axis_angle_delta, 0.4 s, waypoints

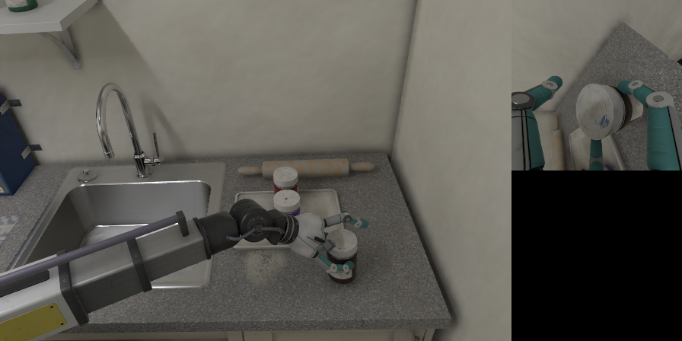R 385 -760 1023, 21 -82 -54, -13 52 -84, 87, tips 0 -64 146, 40 20 147, -40 21 147. Camera -250 -620 1717, 80 6 -60, 2 -100 -6

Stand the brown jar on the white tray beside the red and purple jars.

position: 4.6 13.4 2.1; rotation: -0.68 -0.16 -0.71 7.7; gripper: 7.2; thumb: 0.0 0.1 0.0; index: -1.4 -0.4 -0.2; middle: 1.2 -0.3 -0.2
